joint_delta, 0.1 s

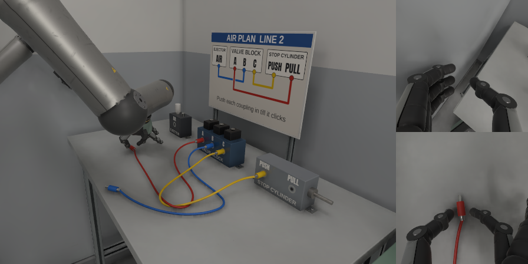R joints 22 26 -33 86 -63 -30 122, 530 -74 32, 21 52 -83, 92 -40 -2, 26, tips 0 -23 145, 23 102 129, 0 21 147, -23 102 129. L joints 11 4 14 118 -77 -86 164, 578 276 213, 63 11 -77, 16 -99 -1, 24, tips 0 22 145, 23 -20 147, 0 -20 147, -23 -20 147. Torso joints 910. Base. Camera -153 -786 431, 80 50 -34, 53 -85 2

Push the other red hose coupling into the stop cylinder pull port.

R494495495484521501481499t500500500i500500500m500501500r500499500 L500500500500500500500501t500500500i500500500m500500500r500500500
